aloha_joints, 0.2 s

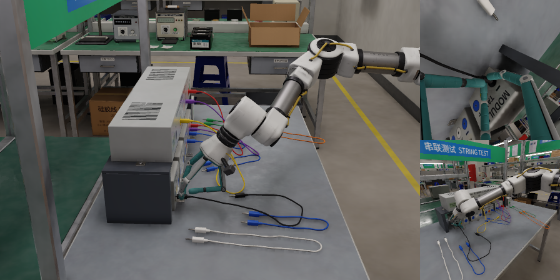R joints 106 6 -116 73 66 -57 81, 865 60 823, 59 1 -80, 80 1 59, 15, tips 0 -16 168, 8 -7 194, -11 -10 194. Torso joints 222. Base. Camera 736 1152 1460, 4 -92 -40, -100 -4 0
[1.858, 0.101, -2.018, 1.268, 1.145, -0.987, 1.409, 0.08, 0.000, -0.016, 0.168, 0.008, -0.007, 0.194, -0.011, -0.010, 0.194, 0.222, 0.000, 0.000, 0.000]

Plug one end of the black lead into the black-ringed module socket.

[1.857, 0.106, -2.020, 1.281, 1.133, -0.987, 1.423, 0.12, 0.000, -0.016, 0.168, -0.016, -0.006, 0.186, 0.015, -0.005, 0.186, 0.222, 0.000, 0.000, 0.000]
